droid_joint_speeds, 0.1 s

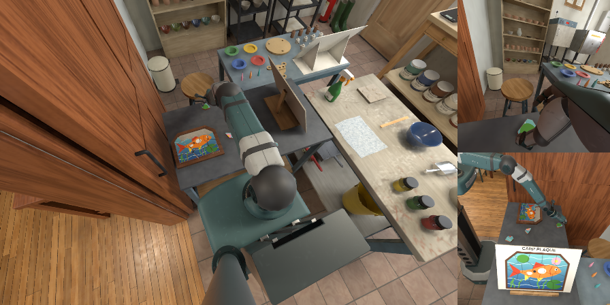R joints 5 88 55 -9 44, 805 -25 62, 32 40 -86, 78 -62 0, 42, tips 15 8 125, 15 86 125, 6 43 74. Torso joints 876. Base. Camera -3 149 967, 40 -17 -90, -40 -92 0

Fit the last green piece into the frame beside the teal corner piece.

[0.00, 0.00, -0.01, 0.01, 0.00, 0.55, 0.000, 0.000, 0.000, 0.000, 0.000, 0.000, 0.000, 0.000, 0.000, -0.096, 0.000, 0.000, 0.00]
